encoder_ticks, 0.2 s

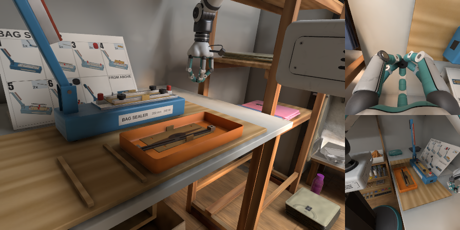R joints 15 48 83 0 48 -61, 660 -162 116, 0 0 -100, 70 72 0, 19, tips 0 -17 145, 17 -5 145, 11 14 145, -10 14 145, -16 -6 145. Torso joints 785. Base. Camera 34 494 264, 72 -61 -33, -63 -78 6
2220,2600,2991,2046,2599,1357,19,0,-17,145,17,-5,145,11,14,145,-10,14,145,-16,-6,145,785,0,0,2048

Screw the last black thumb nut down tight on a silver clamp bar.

2175,2568,3025,2051,2601,1216,4,0,-9,141,5,-1,139,2,4,138,-2,3,138,-5,0,138,785,0,0,2048
